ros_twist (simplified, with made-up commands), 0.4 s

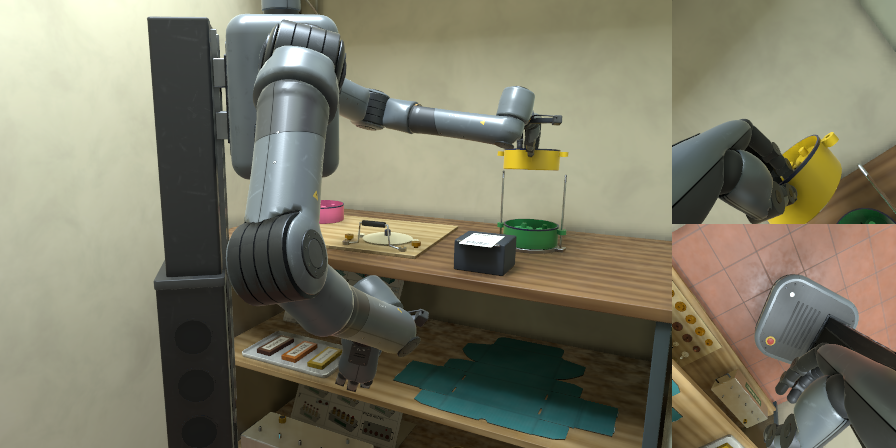R 191 -6 751, 14 92 -36, -29 -31 -91, 35, tips 17 21 124, 26 72 125, 6 73 124, -15 73 121. L 700 373 1111, 28 42 -86, -48 -72 -50, 0, tips 17 -38 122, 24 -55 125, 6 -53 125, -14 -61 120. Base. Camera -7 -1023 1244, 14 97 -21, 99 -14 -1

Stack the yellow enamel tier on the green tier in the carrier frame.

right_twist: {linear: {x: 0.000, y: 0.000, z: 0.000}, angular: {x: 0.00, y: 0.00, z: 0.00}}
right_gripper: {position: 0.035}
right_thumb: {thumb_x: 0.000, thumb_y: 0.000, thumb_z: 0.000}
right_index: {index_x: 0.000, index_y: 0.000, index_z: 0.000}
right_middle: {middle_x: 0.000, middle_y: 0.000, middle_z: 0.000}
right_ring: {ring_x: 0.000, ring_y: 0.000, ring_z: 0.000}
left_twist: {linear: {x: 0.008, y: -0.027, z: -0.002}, angular: {x: 0.01, y: -0.02, z: 0.06}}
left_gripper: {position: 0.000}
left_thumb: {thumb_x: 0.000, thumb_y: 0.000, thumb_z: 0.000}
left_index: {index_x: 0.000, index_y: 0.000, index_z: 0.000}
left_middle: {middle_x: 0.000, middle_y: 0.000, middle_z: 0.000}
left_ring: {ring_x: 0.000, ring_y: 0.000, ring_z: 0.000}
cmd_vel: {linear: {x: 0.000, y: 0.000}, angular: {z: 0.000}}
